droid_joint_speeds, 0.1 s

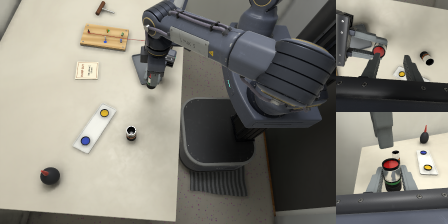R joints 42 86 59 110 -28 1 104, 481 73 115, 31 93 -21, 95 -32 0, 34. L joints 9 42 40 94 -47 71 -135, 480 104 180, 0 1 -100, 7 100 1, 46. Torso joints 532. Camera 539 527 787, -14 -43 -89, -99 6 13

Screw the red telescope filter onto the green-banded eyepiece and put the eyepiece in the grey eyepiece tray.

[0.62, 0.05, -0.10, 0.27, -0.08, -0.25, -0.22, 0.79, 0.28, -0.34, 0.01, -0.04, 0.22, 0.13, -0.02, 0.58, 0.000]
